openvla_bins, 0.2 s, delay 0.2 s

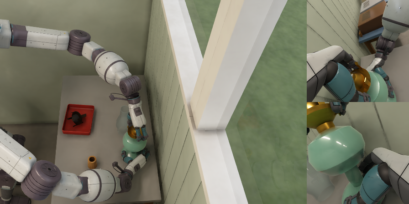R -111 275 1749, -26 -35 90, 95 -28 16, 81, tips 30 8 154, 30 104 155, 8 116 154. L -91 151 1606, -9 64 76, -49 -70 52, 70, tips 28 -13 153, 29 -103 155, 4 -102 154. Base. Camera 2292, 10 -64 -76

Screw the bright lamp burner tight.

128 128 128 128 128 128 141 128 128 128 128 128 128 128 128 128 128 128 128 128 128 128 117 127 129 128 128 128 128 128 128 128 128 128 128
